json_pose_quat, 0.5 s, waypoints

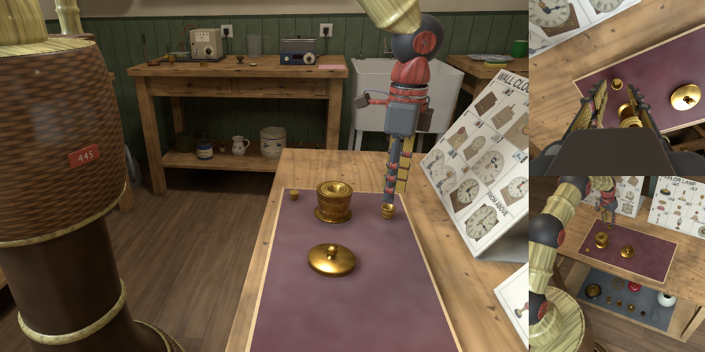R 705 313 884, -1 -1 -100, 1 -100 1, 42. Camera 797 -368 1223, -44 78 -44, 87 48 -2
{"arm": {"position": [0.705, 0.313, 0.884], "rotation": [0.003, 1.000, 0.003, -0.006], "gripper": 0.042}}

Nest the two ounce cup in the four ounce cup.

{"arm": {"position": [0.706, 0.314, 0.852], "rotation": [0.001, 1.000, 0.003, -0.002]}}
